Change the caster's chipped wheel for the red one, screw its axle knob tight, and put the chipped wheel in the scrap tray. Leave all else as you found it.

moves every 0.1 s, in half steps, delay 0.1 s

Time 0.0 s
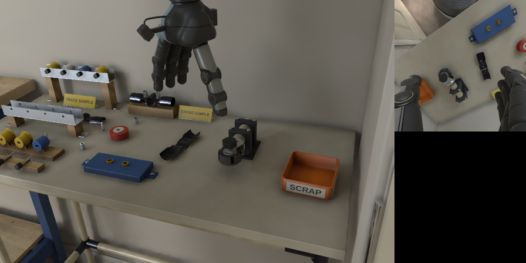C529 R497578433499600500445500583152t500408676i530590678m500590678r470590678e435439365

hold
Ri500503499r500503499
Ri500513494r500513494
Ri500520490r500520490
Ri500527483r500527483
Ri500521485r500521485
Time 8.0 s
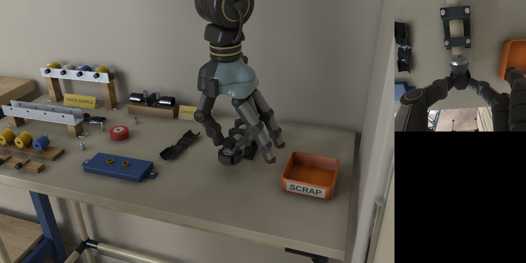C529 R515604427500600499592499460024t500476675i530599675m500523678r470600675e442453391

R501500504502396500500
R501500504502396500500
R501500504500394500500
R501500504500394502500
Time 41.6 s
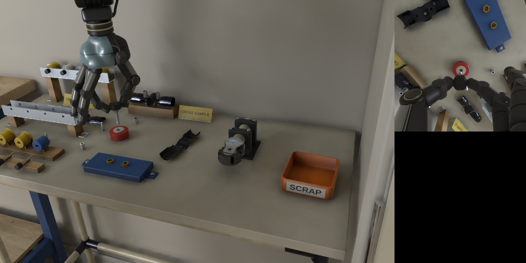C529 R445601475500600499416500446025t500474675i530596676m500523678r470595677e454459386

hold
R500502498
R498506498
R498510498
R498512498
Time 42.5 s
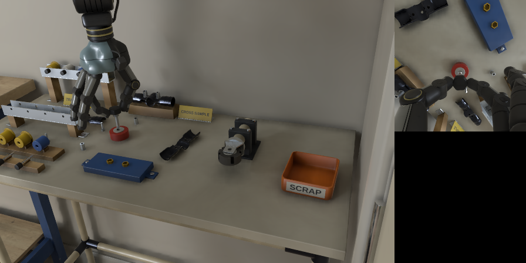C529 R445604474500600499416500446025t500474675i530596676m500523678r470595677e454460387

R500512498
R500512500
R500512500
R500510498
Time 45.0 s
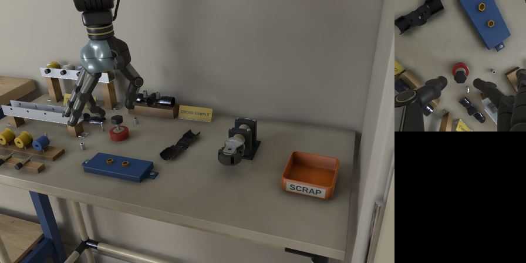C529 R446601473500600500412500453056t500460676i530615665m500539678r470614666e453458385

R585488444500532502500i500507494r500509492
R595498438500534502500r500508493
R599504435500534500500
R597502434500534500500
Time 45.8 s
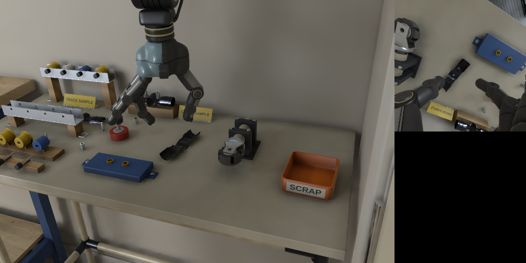C529 R484599448499600501400499499063t500456676i530624657m500542678r470624658e457454366

R597504434498534498500
R595502436500534500500
R590502441500532500500
R577502447498528500500
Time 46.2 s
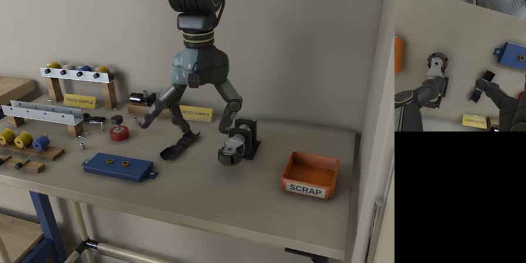C529 R504599435499600501403499523063t500456676i530624657m500542678r470624658e461455359

R556502461498520498500
R537500476500512498500
R519500487500506498500
hold
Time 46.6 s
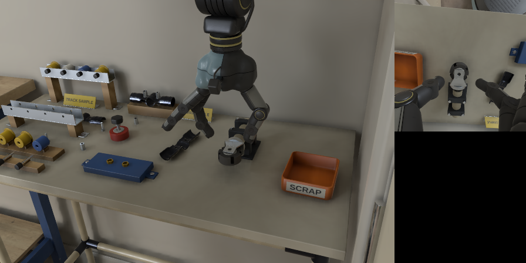C529 R515600428500600501407499536063t500456676i530624657m500542678r470624658e464456355

hold
hold
R498516498500502500500
R496534497
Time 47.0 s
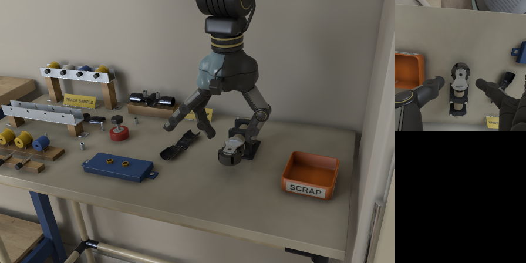C529 R515600428500600501407500536063t500456676i530624657m500542678r470624658e464456355

R496544497498502500500
R498542500
R498534500
R498526500
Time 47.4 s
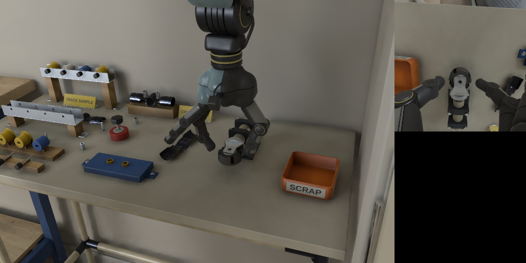C529 R514609427500600500407500537063t500456676i530624657m500542678r470624658e467460357

R500514498
hold
hold
hold
Rt500503500m500497500r500501499
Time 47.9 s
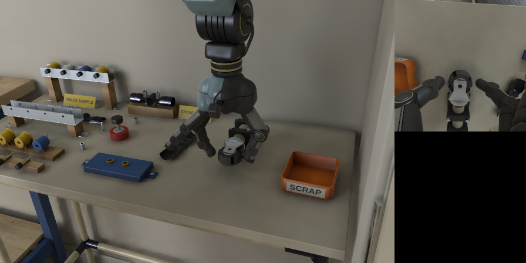C529 R515611427500600500407500537063t500456676i530624657m500542678r470624658e468461358

Rt500507500m500493500
Rt500510500m500490500
Rt500502500m500498500
Rt500506499i500497503m500492498r500499500
Rt500502500i500501500m500498500r500502498
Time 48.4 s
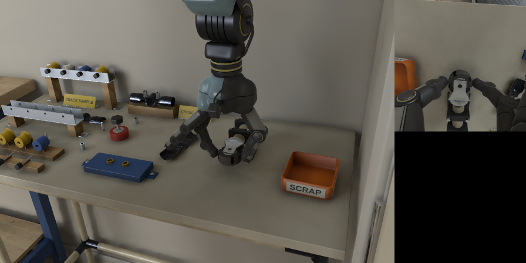C529 R515611427500600500407500537049t500462676i530624657m500535678r470623659e468461358

Rt500501500m500499500
Rt500504499i500499500m500493499r500503497
Rt500509498i500495504m500486497r500498501
Rt500512497i500492507m500483495r500494505
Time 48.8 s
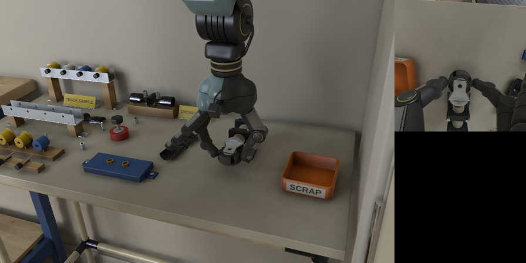C529 R515611427500600500407500537047t500463676i530623658m500534678r470621660e468461358

R496500489i500493506r500493505
R487500471t500512497i500494504m500483495r500495504
R480498454500502502500i500495504r500496503e492484468
R477498447i500497502
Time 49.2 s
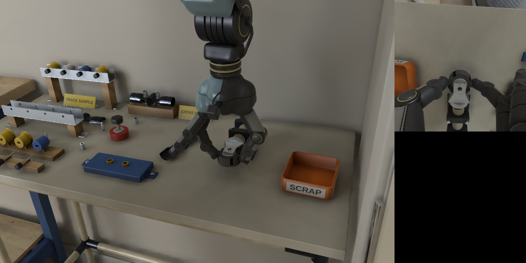C529 R514611425500600500407500537045t500464675i530611668m500532677r470610669e468460357

R484484454r500499500
R492458468
R519446483500514500500i500499501
R562460493500538500500i500498501r500495503
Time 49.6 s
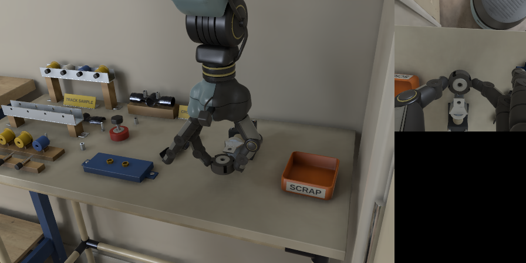C529 R510607416500600500407500538045t500464675i530608670m500532677r470607671e464455350

R602482500500556500500i500499500r500493504
R618494501500564502500
R618498501500564500500
R618500501500564500500r500497501
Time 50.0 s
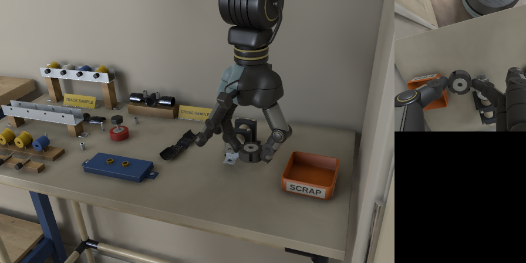C529 R527602415499600500426499567045t500464675i530602674m500532677r470602674e467458351

R611506502498562498500
R599512502498558498500r500497501
R571522501500542498500r500496502
R538530501500520498500
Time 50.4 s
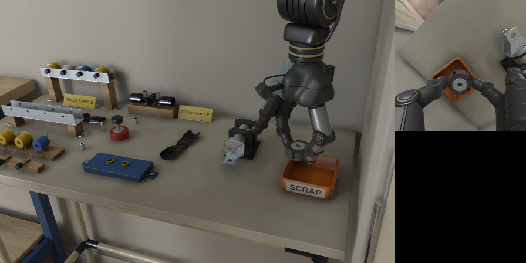C529 R550603416498600500462500592045t500464675i530601674m500532677r470598675e476468357

R512526500
R502512502
R498502500
hold
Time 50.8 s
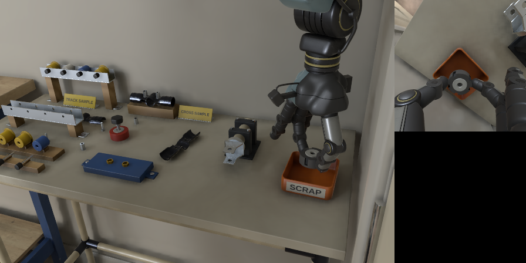C529 R555607416499600500470500596045t500464675i530601674m500532677r470595677e479473359

hold
R502514502
R501528504500500498500
R501538504
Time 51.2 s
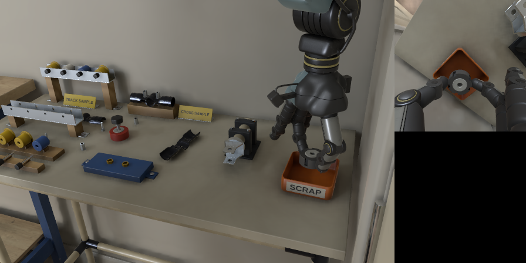C529 R555608416499600500470500595045t500464675i530601674m500532677r470595677e479473359

R500534502
R500528500
R500524500
R500518500
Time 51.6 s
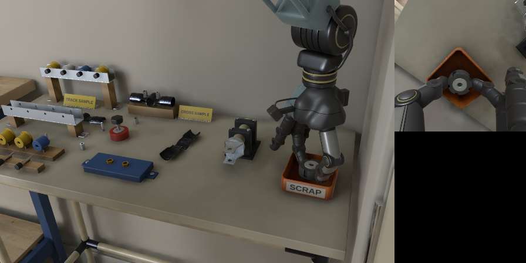C529 R556616416500600500470500596045t500464675i530601674m500532677r470595677e482477361

R500512500
R500506500
hold
hold
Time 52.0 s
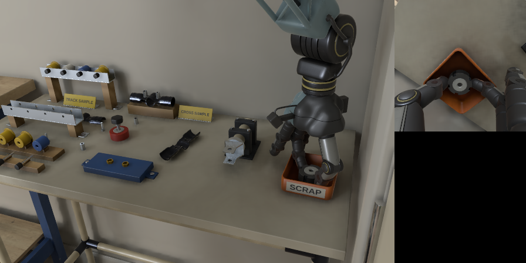C529 R556619416500600500470500595045t500464675i530601674m500532677r470595677e483478361

hold
Rt500506499i500503498m500491498
Rt500501500i500501500m500499500
Rt500499500m500501500
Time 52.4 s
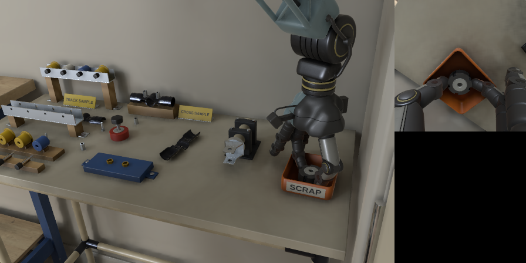C529 R556619416500600500470500595045t500464675i530601674m500532677r470595677e483478361

hold
Rt500499500m500500499
Rt500499500m500501500r500502499
Rt500497500i500504498m500503500r500505497
hold
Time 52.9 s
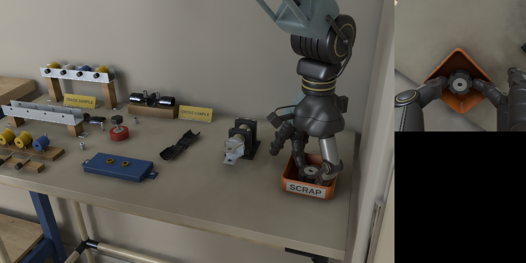C529 R556619416500600500470500595049t500462676i530602674m500535678r470596676e483478361

R500486500t500499500i500504498r500505497
R500464500
R500442500i500509494r500510495
R498430500i500511492r500517490
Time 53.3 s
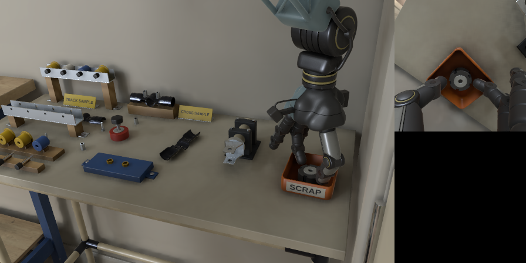C529 R556614416500600500470500595053t500460676i530606671m500537678r470601673e481477361

R489430506500496500500i500514489r500518488
R471436515500488500500r500513490
R446454529500476500500i500509493r500508493
R419478542500462500500i500509492
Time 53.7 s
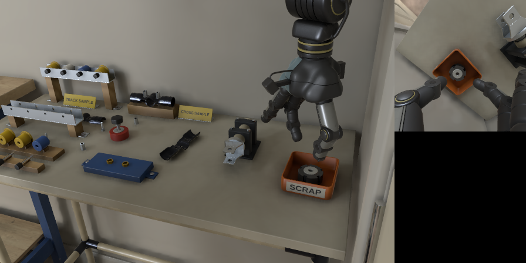C529 R552600418501600500465500594053t500460676i530617663m500537678r470621660e476469359

R403494552500454502500i500505496r500503498
R399500553498450502500i500503497
R399502553500450500500r500501499
R397502555500452500500
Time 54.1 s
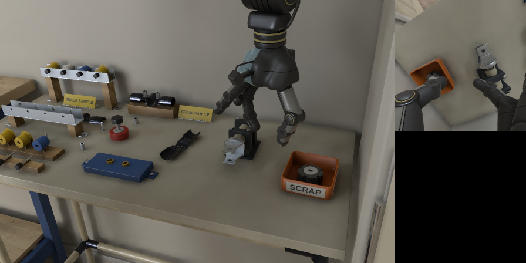C529 R532599428501600500436500577053t500461676i530624658m500537678r470624657e469462360

R397502555500452502500
R399500553500452502500
R399502553500452502500e484488511
R397500553500452500500e483490513
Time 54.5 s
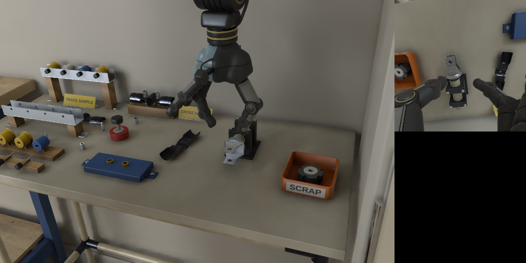C529 R511599439501600500414500551053t500461676i530624657m500537678r470625657e463457363

R399502555500452500500e485492518
R399502553500452502500e484494521
R399502553500452502500
R397502553500452502500
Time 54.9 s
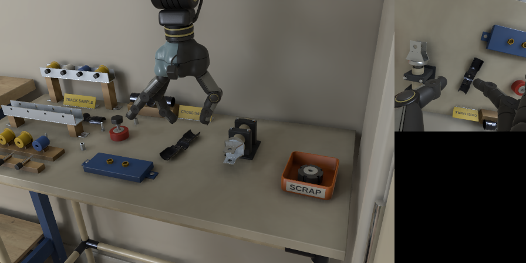C529 R490600450501600500402501518053t500461676i530624657m500537678r470625657e459455367

R397502555500452500500
R399502553500452500500
R399502555500452502500
R399500553500452502500
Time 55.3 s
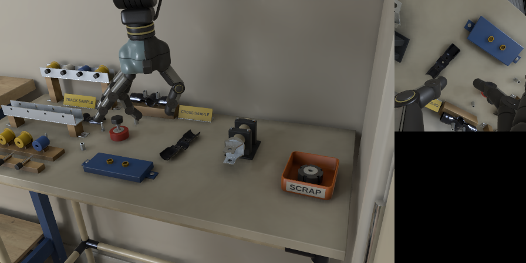C529 R469600461501600500401501483053t500461676i530624657m500537678r470625657e455455374

R406502550500454502500
R413500545502458500500
R430500536502468500500
R451500524500478500500
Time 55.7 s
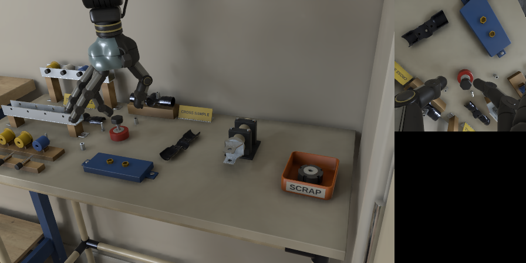C529 R450600471501600500412501453053t500461676i530624657m500537678r470625657e453456382

R471502513500486502500
R489500506
hold
hold
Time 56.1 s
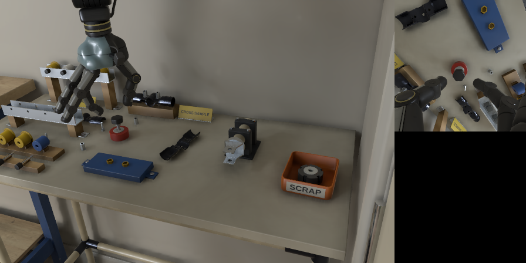C529 R445600473500600500416500446053t500461676i530624657m500537678r470625657e453457385

hold
R502516502t500503500m500497500
R504532503t500505500m500496500
R503540505
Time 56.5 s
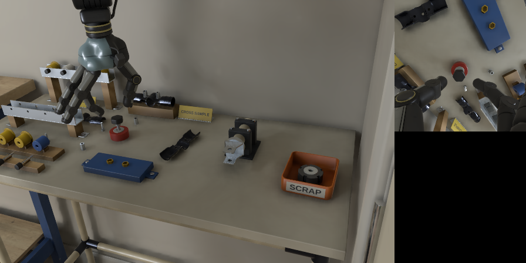C529 R445602474500600500416500446051t500462676i530625657m500536678r470625657e453458385

R502536502t500501500m500499500
R502530500t500505499i500497503m500493499r500497503
R500522500t500502500i500501500m500498500r500501500
R500512500t500503500i500499501m500496500r500499501
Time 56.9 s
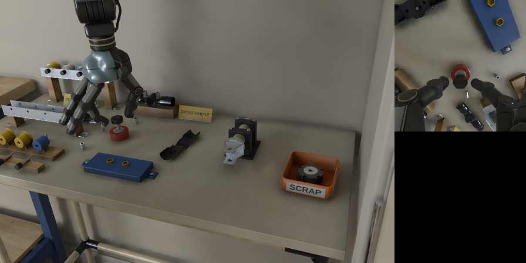C529 R445610474500600500416500446042t500466675i530624658m500531677r470624658e455462389

Rt500500501i500501499m500501501r500501499
hold
Rr500503497
Rt500502500m500499500r500502498
Rt500505500m500495500
Rt500509500m500492500
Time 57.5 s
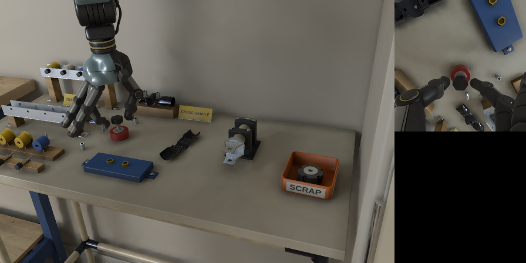C529 R445610474500600500416500446040t500467676i530623659m500530678r470622660e456462390

Rt500505500m500495500r500503497
Rt500505500m500495500
Rt500502499i500502498m500496499
Rt500507498i500499500m500489497r500501499
Rt500511496i500495504m500483494r500497503
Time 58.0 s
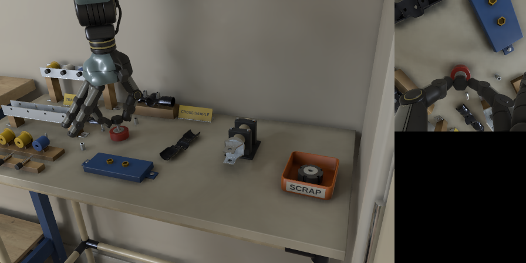C529 R445610474500600500416500446028t500473676i530623659m500525678r470621660e456462390

R500496500t500512496i500493506m500481493r500493505
R500476500t500513496i500494505m500481493r500492506
R500452500i500495504r500492506
R502434498i500495503m500481493r500492505
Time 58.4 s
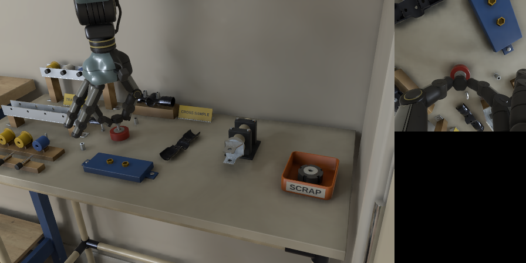C529 R445609474500600500416500446026t500474676i530614666m500523678r470614666e455462389

R507430497500502500500r500493504
R523434488500510500500i500497502
R540444479500518500500i500494503r500494503
R567462465500530500500r500493504
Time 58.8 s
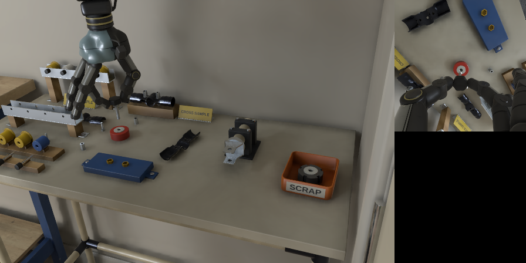C529 R447595473500600500414500448026t500475676i530608670m500523678r470605671e452455382

R587482455500540502500
R597496446500544502500i500495503r500495502
R599500445500546500500i500494503
R599500447500544500500r500497501
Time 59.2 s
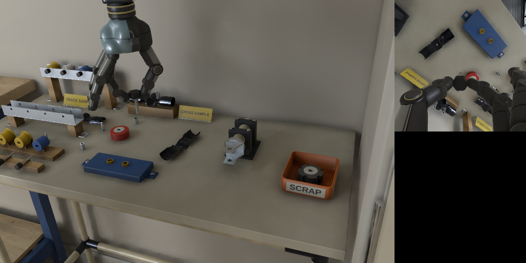C529 R464590465500600501404500472026t500475676i530602673m500523678r470598675e452452372

R601500447498544500500
R601500445498544500500i500498501r500498501
R599500447500544498500
R599500447500544498500e519508471
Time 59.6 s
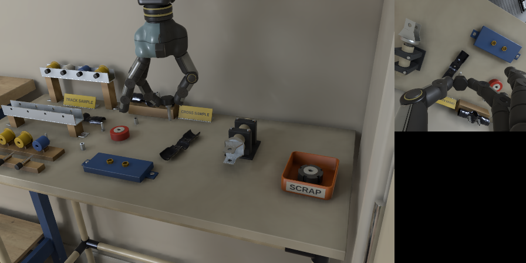C529 R484590454499600500400499504026t500475676i530596676m500523678r470596676e455452366

R599500447500544500500e523510476
R601500447498544500500e522512480
R599500447498544500500
R597500446500544498500
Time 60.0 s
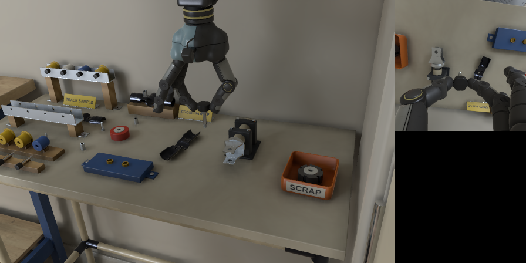C529 R505590443499600500406499535026t500475676i530595676m500523678r470595676e459453361

R599500445500544498500
R599500445500544498500
R599500449500544500500
R599500449500544500500
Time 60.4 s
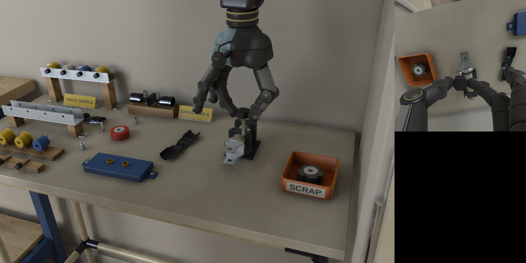C529 R525590432500600500422500562026t500475676i530595676m500523678r470595676e464457358

R599500447498544498500
R597502448498544498500
R588506453500542498500
R568524463500538498500
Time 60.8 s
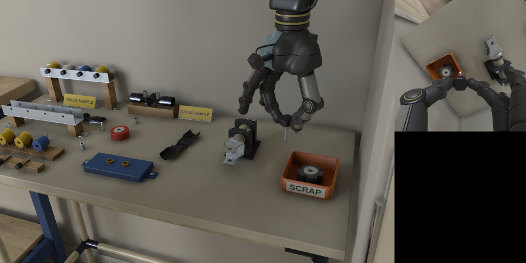C529 R546590422500600500446500584026t500475676i530595676m500523678r470595676e471463356

R543540475500534500500
R518544491500526500500
R504536499500518498500
R500520500
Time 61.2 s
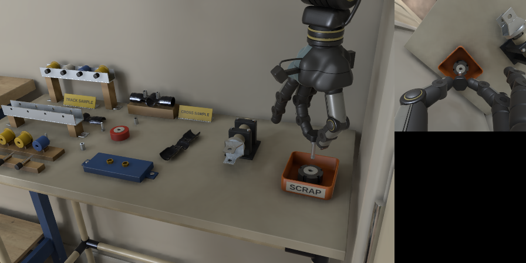C529 R556597416499600500468499595026t500475676i530595676m500523678r470595676e476469357

hold
hold
hold
hold
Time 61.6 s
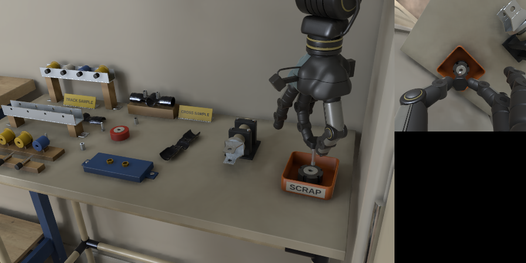C529 R556600416500600500471500596026t500475676i530595676m500523678r470595676e477470358

hold
R498502500
R498506502
R497510504
R497510504
